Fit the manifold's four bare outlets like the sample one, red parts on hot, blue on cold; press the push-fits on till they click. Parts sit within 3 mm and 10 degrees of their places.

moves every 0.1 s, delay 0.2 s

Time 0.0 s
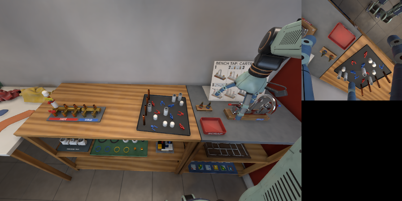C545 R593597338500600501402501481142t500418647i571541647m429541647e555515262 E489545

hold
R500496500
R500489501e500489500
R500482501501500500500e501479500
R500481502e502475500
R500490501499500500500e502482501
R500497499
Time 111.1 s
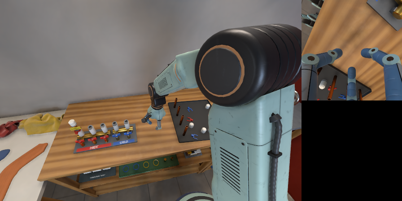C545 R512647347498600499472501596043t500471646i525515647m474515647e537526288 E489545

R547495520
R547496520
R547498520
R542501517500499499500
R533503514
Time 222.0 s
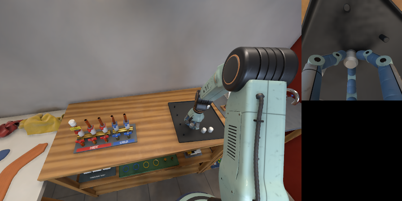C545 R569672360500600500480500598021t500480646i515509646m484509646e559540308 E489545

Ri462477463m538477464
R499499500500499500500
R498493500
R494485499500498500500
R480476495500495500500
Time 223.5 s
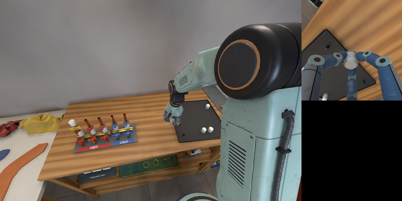C545 R526646350501600501450500587019t500481645i513509645m485510645e540524287 E489545

R449483490499490501500
R449484491500490501500
R448484491500490501500
R447484491500490500500
R447484491499490500500
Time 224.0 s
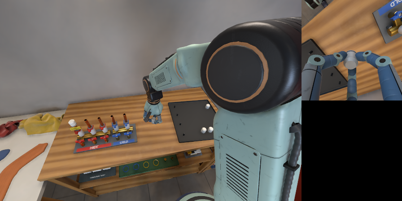C545 R497636344501600501435500576019t500481645i513509645m485510645e531524282 E489545

R448486491499491501500
R448487492500491501500
R448487493500490501500i463476464m536475464
R446487492500490501500
R445488493500490501500
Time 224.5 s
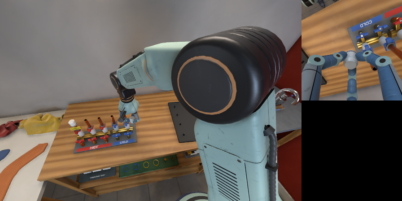C545 R469628339501600501423500563019t500481645i513509645m485510645e520527282 E489545

R446489494500490501500
R446491495500490501500
R445492496500490501500
R445494498500491500500
R445497501500491500500
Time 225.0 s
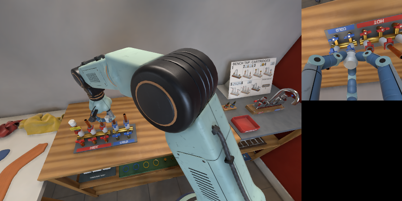C545 R439622335500600501412500547019t500481645i514509645m485509645e503537285 E489545

R453503506500491501500
R462507510500492501500
R477509510500495501500
R489509509500497501500
R497505506m536474465
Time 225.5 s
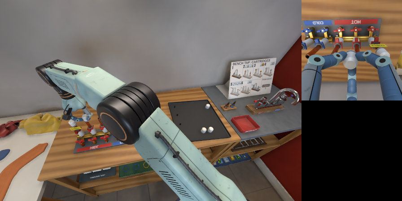C545 R414622337501600500406501533019t500481645i514509645m485509645e486559290 E489545

hold
hold
hold
R500502500
R499504500501500499500
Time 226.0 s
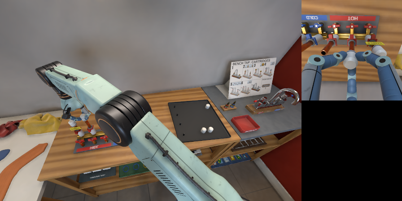C545 R413624339500600500405500531019t500481645i513509645m485509645e485561291 E489545

R498505500
R498505500
R500505501
R501506500
R500506500
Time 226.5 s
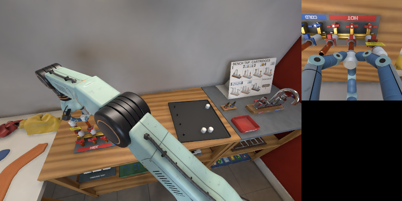C545 R412626339501600501405500531019t500481645i513509645m485509645e484562291 E489545

R500505500
R500505500i464476465
R500505500
R500506500
R500506500
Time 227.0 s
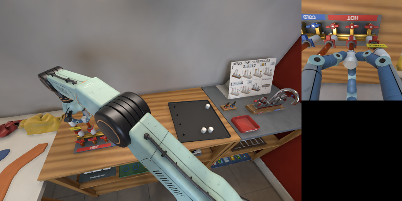C545 R412629339501600501405500531019t500481645i513508645m485509645e484562291 E489545

R500506500
R500506500
R500506500
R500506500
R500508500
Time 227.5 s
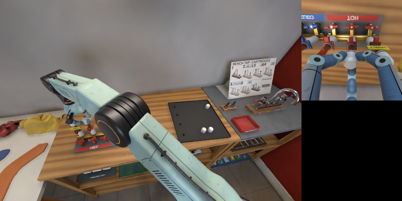C545 R412632339501600501405500531019t500481645i514508645m485509645e484562291 E489545

R500510500
R500512500
R500514500i462477463m538477464
R499501501
R499500501
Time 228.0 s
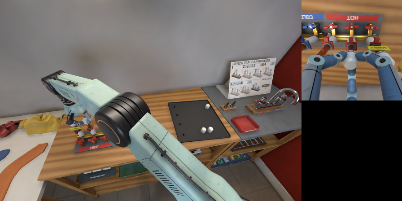C545 R412633340500600502405500531018t500482645i513509645m485509645e483562292 E489545

hold
hold
hold
hold
R500499500
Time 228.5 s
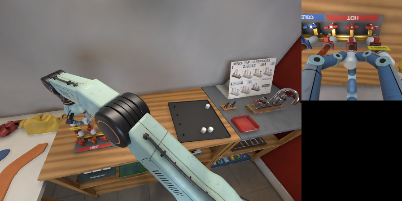C545 R412633340501600501405500531018t500481645i513509645m485509645e484563291 E489545

R500497500
hold
R500497500
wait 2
Rt500518491i478487486m522487486
R500498500t500501500i499500500m501500500
Rt500498500i501501500m498501500
R500498500t500496500i503502500m497502500
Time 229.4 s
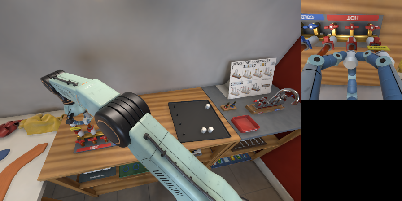C545 R412632339501600501405500531020t500480646i514509646m485510646e484562291 E489545

R500492500t500490500i511506500m491505500
R501485500t500483500i518509500m485508500
R505479500t500487500i514507500m487506500
R511477500500501500500t500494500i508504500m492504500
R527481501
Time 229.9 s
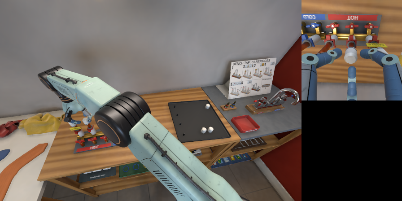C545 R413626339501600501405500531052t500464646i529517646m472517646e485561291 E489545

R543489502500501500500
R554495503500502500500
R556499503
R554502503500502499500
R555504503500502499500
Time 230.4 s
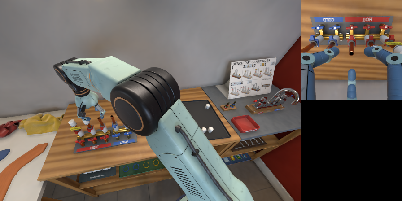C545 R432621341500600502406499534056t500464646i531518646m469518646e498544288 E489545

R556505503499502499500
R556506503499502499500
R555507503500502500500
R555508503500502500500
R554508503500502499500
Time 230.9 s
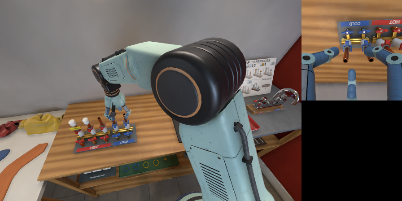C545 R465624343500600502407499537056t500464646i531518646m469518646e520528283 E489545

R553509503500502499500
R554509503499502499500
R554510503499502499500
R554511503500502499500
R553511503500502500500
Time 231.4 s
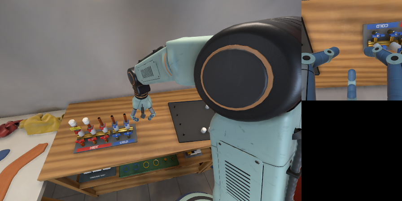C545 R495629345500600501409500541056t500464646i531518646m469518646e533522280 E489545

R553511503500502500500
R553511503500502499500
R553512503500502499500
R553513503500502499500
R553514503500502499500
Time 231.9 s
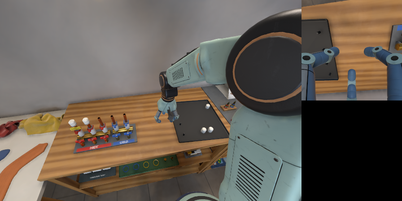C545 R525636346500600501410499544056t500464646i531518646m469518646e542520279 E489545

R552514504500502499500
R553516504500502499500
R553516503500502499500
R552517503501502499500
R552518503501502499500
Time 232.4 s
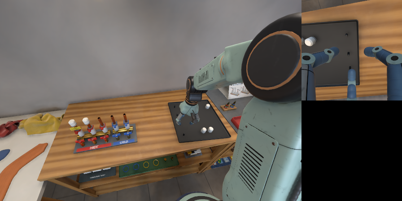C545 R554644348500600500412500547056t500464646i531518646m469518646e551522284 E489545

R551520504500502499500
R549522504500502499500
R543523504500502499500
R534522503
R521519502500501500500
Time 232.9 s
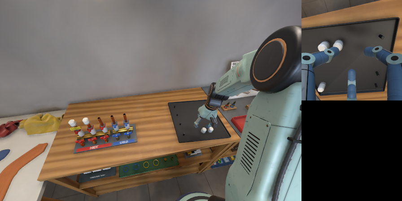C545 R580655350500600500414500551056t500464646i531518646m469518646e562528293 E489545

R510514501
hold
R500502500
hold
hold
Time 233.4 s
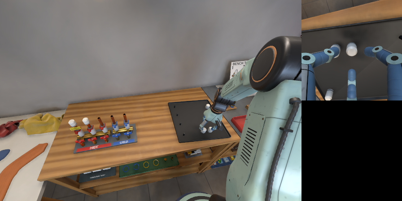C545 R587661350500600500414499551056t500464646i531518646m469518646e566532298 E489545

R500506501500500499500t500504500i496498500m503498500
R500513501
R500520501t500504500
R500523500t500504500i496498500m503498500
R500519500t500504501i497498501m503498501
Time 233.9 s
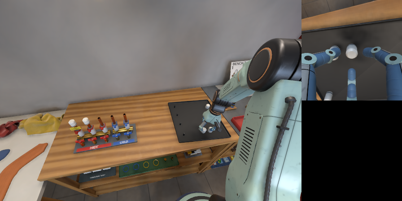C545 R587666350500600500414500551049t500468646i528516646m471516646e567535301 E489545

R500512500t500504501i497498501m503498501
R500506500t500504500i496498500m504498500
Rt500506500i495497500m505497500
Rt500506500i495497500m505497500
Rt500505500i495497500m504498500
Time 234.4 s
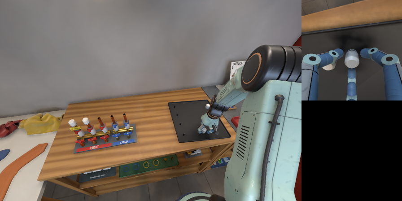C545 R587672350500600500414500551037t500474647i523513647m476514647e568538304 E489545

Rt500505500i495497500m505497500
Rt500505500i495497500m505497500
Rt500505500i495497500
Rt500501500i499499500
Rt500514493i482489489m517490490
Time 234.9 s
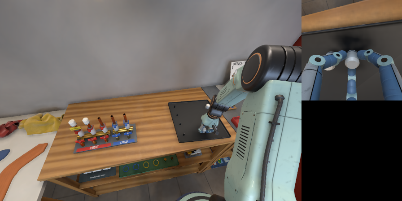C545 R587672350501600500414500551024t500481647i517510648m482510647e568538304 E489545

Rt500527483i467481474m532481475
R500499500t500536474i459476459m541477461
R499492500t500534476i460477461m540478463
R495483500i460476461m540479464
R484473499500499500500t500532478
R472466499500498500500
